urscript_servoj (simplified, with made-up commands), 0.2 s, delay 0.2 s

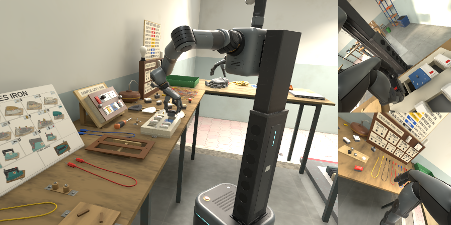R joints 9 40 0 121 45 -84 5, 541 -302 231, -2 0 -100, 94 34 -2, 96, tips 17 -13 122, 29 106 123, 6 107 125, -18 107 121. L joints -24 92 -9 122 109 -80 -125, 247 396 89, 0 0 -100, 79 62 0, 40, tips 17 -15 124, 26 -72 125, 6 -71 125, -13 -42 57. Torso joints 760. Base. Camera -713 1158 463, 76 -58 -30, -60 -80 6
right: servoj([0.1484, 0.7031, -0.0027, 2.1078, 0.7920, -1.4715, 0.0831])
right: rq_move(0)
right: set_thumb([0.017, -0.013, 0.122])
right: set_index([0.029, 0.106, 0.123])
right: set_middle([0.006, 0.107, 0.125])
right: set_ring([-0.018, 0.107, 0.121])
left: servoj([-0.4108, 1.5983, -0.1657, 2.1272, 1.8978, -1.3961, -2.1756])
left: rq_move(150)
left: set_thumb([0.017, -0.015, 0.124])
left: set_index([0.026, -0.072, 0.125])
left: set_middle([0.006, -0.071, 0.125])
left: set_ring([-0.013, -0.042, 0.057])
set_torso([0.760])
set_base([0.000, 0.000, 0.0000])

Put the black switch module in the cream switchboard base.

right: set_index([0.029, 0.106, 0.124])
right: set_middle([0.006, 0.106, 0.125])
left: servoj([-0.3763, 1.5696, -0.2020, 2.1134, 1.8737, -1.4178, -2.1747])
left: rq_move(189)
left: set_thumb([0.019, -0.036, 0.121])
left: set_index([0.025, -0.062, 0.123])
left: set_middle([0.006, -0.061, 0.122])
set_base([0.000, 0.000, -0.0001])
